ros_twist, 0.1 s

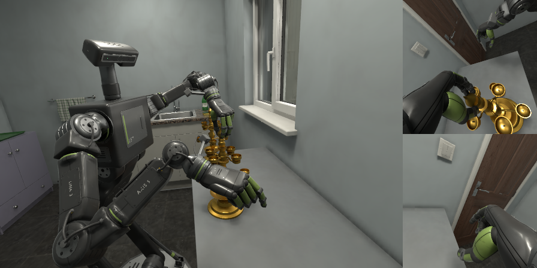R 553 -262 250, 43 16 -89, 86 -38 35, 41, tips 15 8 124, 15 85 125, 6 43 74, -10 40 66, -22 39 60. L 449 40 347, 0 -1 -100, -71 70 -1, 25, tips 14 -26 124, 25 -66 126, 7 -67 126, -10 -43 56, -22 -42 51. Base. Camera 555 -708 572, -23 93 -28, 97 22 -8

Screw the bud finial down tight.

right_twist: {linear: {x: -0.002, y: 0.003, z: 0.002}, angular: {x: 0.00, y: 0.00, z: 0.00}}
right_gripper: {position: 0.041}
right_thumb: {thumb_x: 0.000, thumb_y: 0.000, thumb_z: 0.000}
right_index: {index_x: 0.000, index_y: 0.000, index_z: 0.000}
right_middle: {middle_x: 0.000, middle_y: 0.000, middle_z: 0.000}
right_ring: {ring_x: 0.000, ring_y: 0.000, ring_z: 0.000}
right_little: {little_x: 0.000, little_y: 0.000, little_z: 0.000}
left_twist: {linear: {x: -0.005, y: 0.004, z: -0.002}, angular: {x: -0.03, y: 0.05, z: 1.57}}
left_gripper: {position: 0.033}
left_thumb: {thumb_x: 0.008, thumb_y: 0.023, thumb_z: 0.001}
left_index: {index_x: 0.003, index_y: -0.018, index_z: 0.000}
left_middle: {middle_x: 0.000, middle_y: -0.019, middle_z: 0.002}
left_ring: {ring_x: 0.000, ring_y: 0.000, ring_z: 0.000}
left_little: {little_x: 0.000, little_y: 0.000, little_z: 0.000}
cmd_vel: {linear: {x: 0.000, y: 0.000}, angular: {z: 0.00}}
